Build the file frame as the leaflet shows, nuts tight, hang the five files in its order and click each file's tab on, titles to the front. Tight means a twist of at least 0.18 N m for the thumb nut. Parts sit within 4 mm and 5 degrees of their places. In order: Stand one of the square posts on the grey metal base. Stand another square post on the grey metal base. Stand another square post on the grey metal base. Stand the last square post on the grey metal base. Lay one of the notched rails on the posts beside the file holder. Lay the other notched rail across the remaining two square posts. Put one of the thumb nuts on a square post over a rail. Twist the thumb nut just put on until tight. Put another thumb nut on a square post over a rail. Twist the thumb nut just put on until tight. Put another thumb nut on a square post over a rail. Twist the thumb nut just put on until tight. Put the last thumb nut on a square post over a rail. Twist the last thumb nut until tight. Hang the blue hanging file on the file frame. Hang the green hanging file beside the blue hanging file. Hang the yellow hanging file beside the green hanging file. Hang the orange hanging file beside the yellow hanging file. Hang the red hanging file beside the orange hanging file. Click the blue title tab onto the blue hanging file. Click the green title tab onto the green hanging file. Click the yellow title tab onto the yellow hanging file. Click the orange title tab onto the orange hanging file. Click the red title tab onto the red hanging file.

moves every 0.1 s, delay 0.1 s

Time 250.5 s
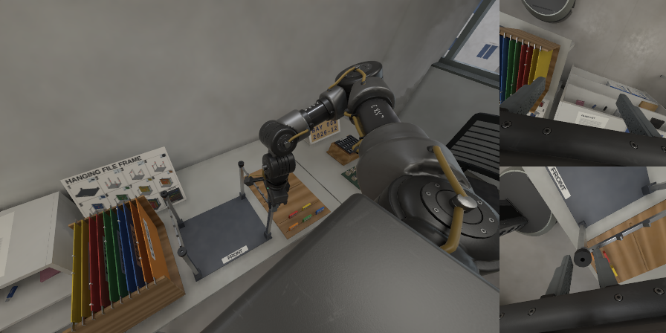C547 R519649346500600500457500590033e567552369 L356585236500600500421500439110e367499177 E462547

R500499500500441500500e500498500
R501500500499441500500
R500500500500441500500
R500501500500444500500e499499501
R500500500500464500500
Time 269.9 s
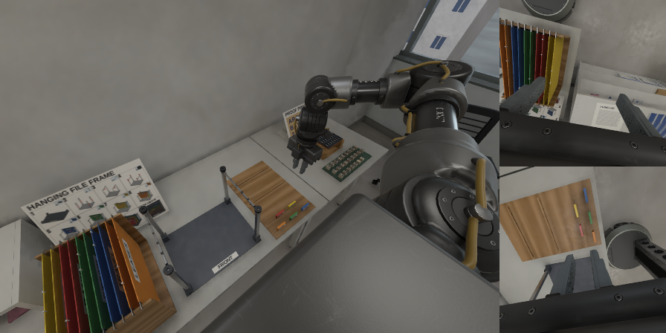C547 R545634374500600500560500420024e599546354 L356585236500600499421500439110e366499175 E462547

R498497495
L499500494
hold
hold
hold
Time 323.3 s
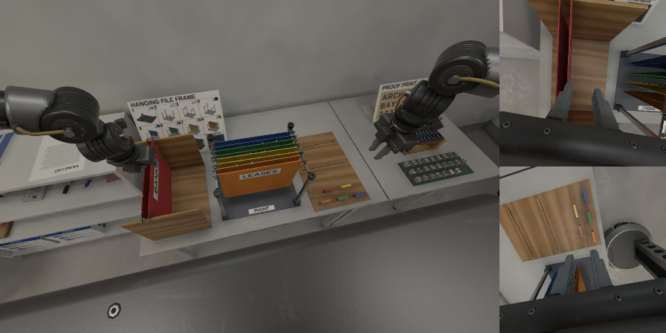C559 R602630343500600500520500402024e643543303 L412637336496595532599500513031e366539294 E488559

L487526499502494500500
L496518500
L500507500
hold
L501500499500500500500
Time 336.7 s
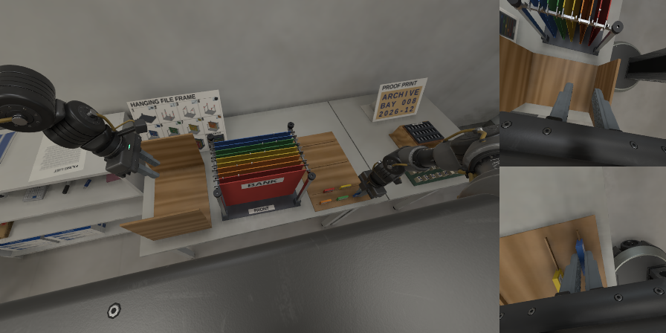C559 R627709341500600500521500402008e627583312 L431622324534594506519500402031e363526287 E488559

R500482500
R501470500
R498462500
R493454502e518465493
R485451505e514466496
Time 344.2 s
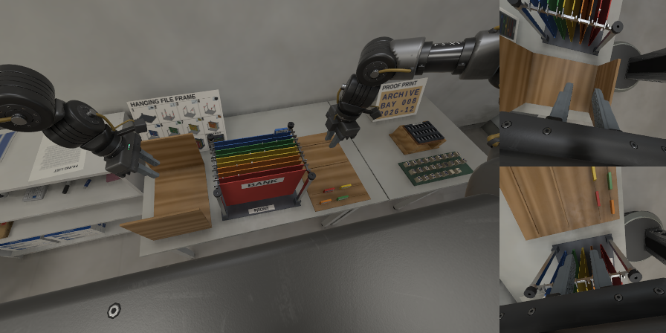C559 R575640358500600500522500402024e620543329 L431621324534594506519500402031e363526288 E488559

R531541481
R527545482
R525546482
R526547481
R526547481
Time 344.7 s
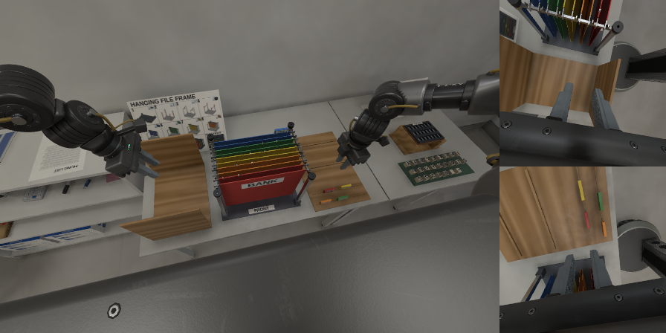C559 R590664347501600499522499402024e628555321 L431621324534594506519500402031e363526287 E488559

R526547482e509519488
R525546482e507522488
R525546482
R524546483
R520545486
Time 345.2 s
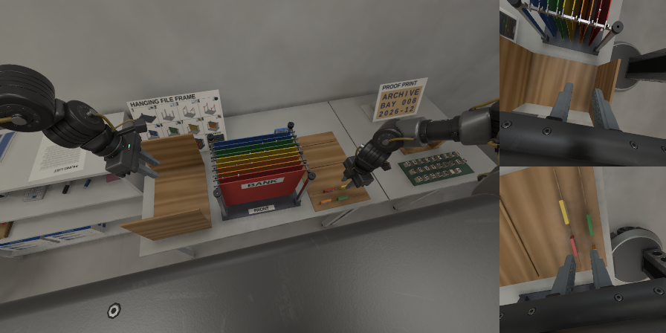C559 R603688338501600499522499403024e631567315 L431621324534594506519500402031e363526287 E488559

R515542489e497529492
R509535494e495527494
R504530497e492521499
R500517500e493511502
Re497504501
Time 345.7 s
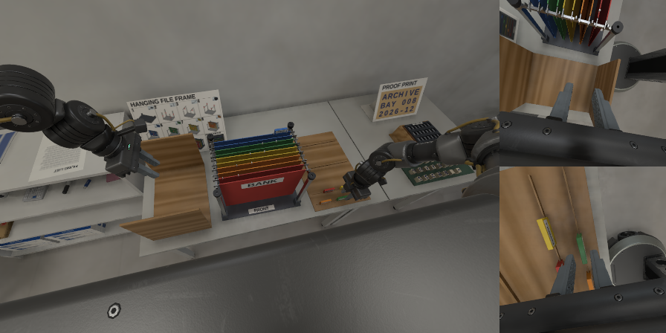C559 R606703336500600499522499403024e628579314 L431621324534594506519500402031e363526287 E488559

hold
hold
hold
R501508500
R501515501500501501500
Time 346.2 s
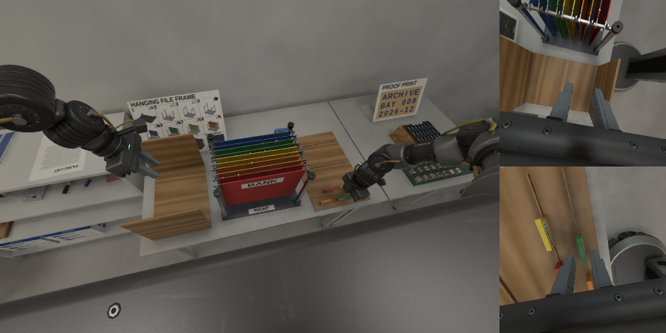C559 R606704336501600500522500402024e627580314 L431622324534594506519500402031e363526288 E488559

R501515501
R500510501
R500505500
R500503499
hold
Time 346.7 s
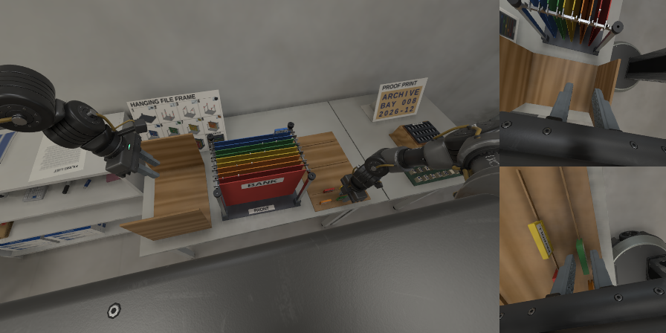C559 R606709336500600500521500402024e625583315 L431622324534594506519500402031e363526287 E488559

hold
hold
R500500500500500500476
hold
hold
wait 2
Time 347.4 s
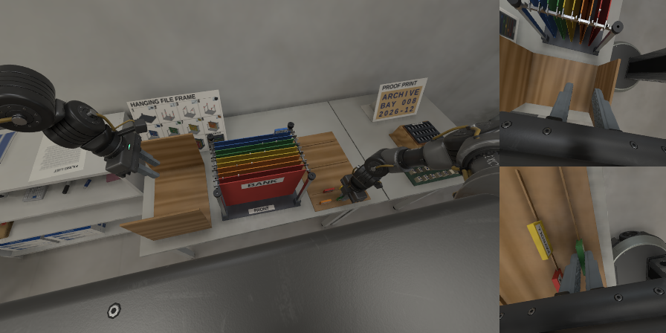C559 R606709336500600500521500402008e625583315 L431622324534594506519500402031e363526287 E488559

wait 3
R500491500
R500480500
R500467500
R498459500500500500500
R494451503e516467496
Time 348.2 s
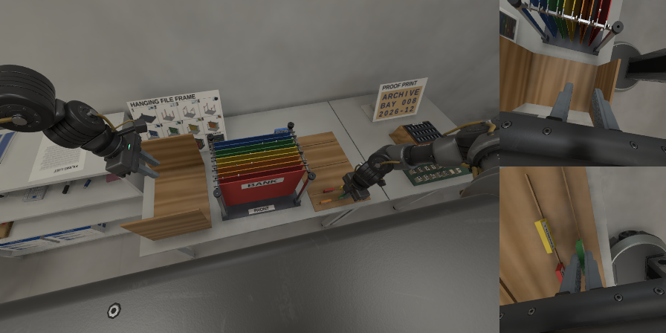C559 R606700336500600500521500402008e631575312 L431622324534594506519500402031e363526287 E488559

R488448506e512467499
R481448511
R476451513
R473452516500501500500
R472451516
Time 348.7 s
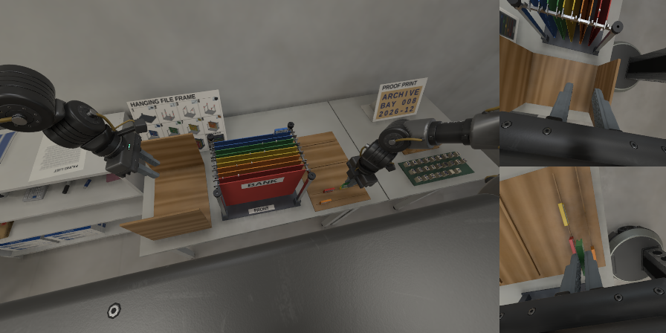C559 R598674341500600500521500402008e634561313 L431622324534594506519500402031e363526287 E488559

R472452515
R472452515499501499500
R471451517e483477521
R469452517e482476521
R466456516e479477522
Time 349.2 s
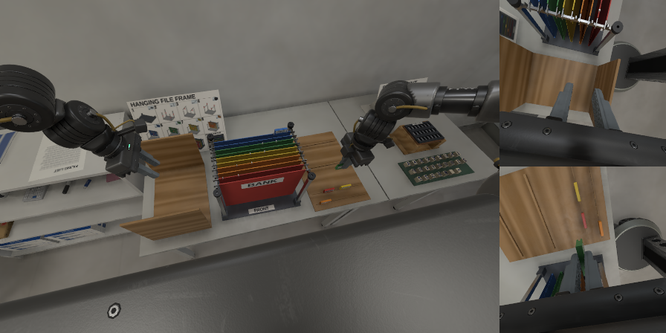C559 R582647350500600501520501402008e628551321 L431622324534594506519500402031e363526287 E488559

R462462516e473477525
R455469517e463475530
R451477517500501500500e459480530
R446486516e454486530
R444493515e450487528
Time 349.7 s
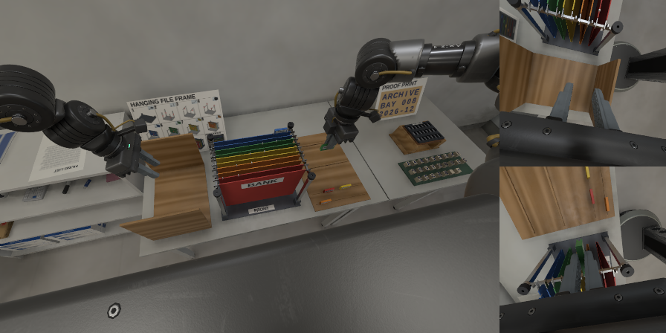C559 R563633357500600500519500402008e610541335 L431622324534594506519500402031e363526288 E488559

R444499514e446491526
R444501514e445496523
R444502514
R445503514
R447503513
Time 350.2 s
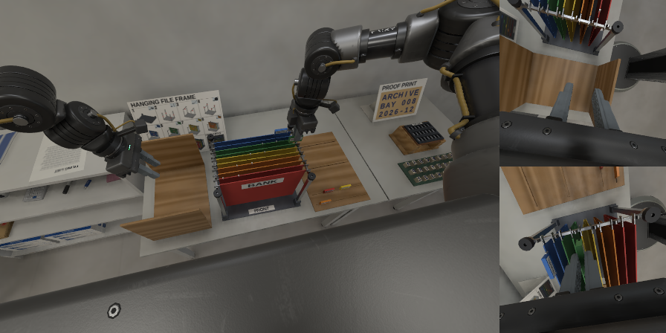C559 R534634365500600500519500402008e583540346 L431622324534594506519500402031e363527288 E488559

R453504511
R470509507
R486515503
R498514501
R502508500
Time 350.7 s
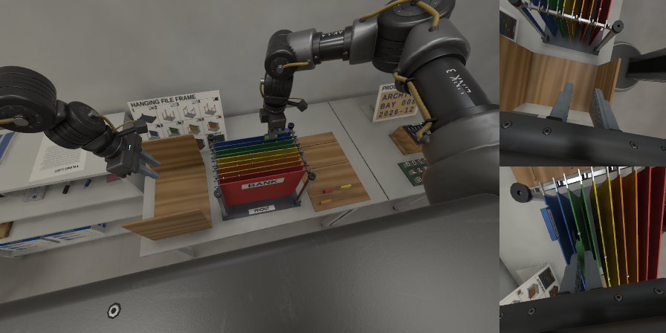C559 R518638369500600500519500402008e570544349 L431622324534594506519500402031e364526288 E488559

R502503500
hold
hold
hold
hold
